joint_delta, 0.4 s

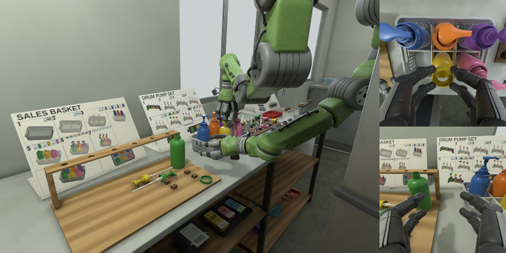R joints -76 -29 67 26 71 58 6, 382 205 949, 89 39 -24, 41 -91 0, 68, tips 19 -42 147, 18 42 147, -18 42 147, -18 -42 147. L joints -21 -1 54 56 126 140 -103, 501 33 1001, -1 0 -100, 33 -94 0, 26, tips 19 21 146, 18 -21 146, -18 -21 146, -18 22 146. Torso joints 843. Base. Camera -284 589 1276, 86 -40 -31, -42 -91 0

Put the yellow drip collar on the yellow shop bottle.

R500500500500500500500501t500500500i500500500m500500500r500500500 L502503482506514482512485t500492497i502510497m502510497r502490497 B500500500
